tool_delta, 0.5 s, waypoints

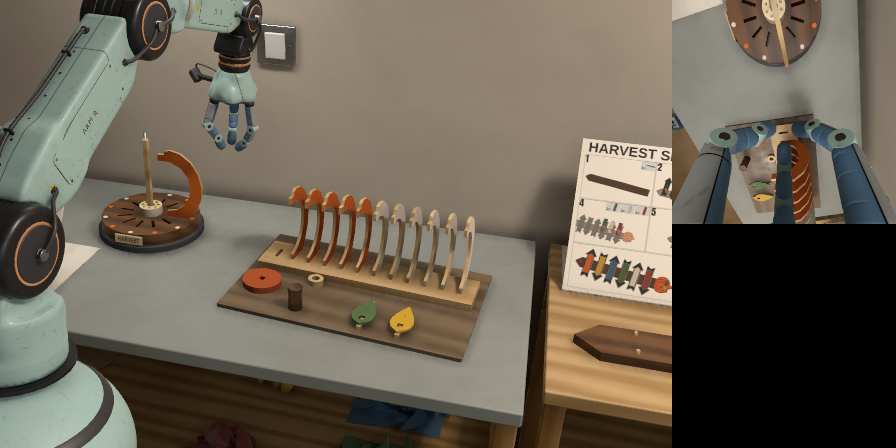R -188 592 1509, -7 100 2, 85 5 52, 22, tips 0 -19 146, 16 9 146, -16 10 146. Base. Camera 831, 1 45 89, 100 -3 0

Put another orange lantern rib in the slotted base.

R400568496493497581499t500500501i500500500m500500500 B500500500
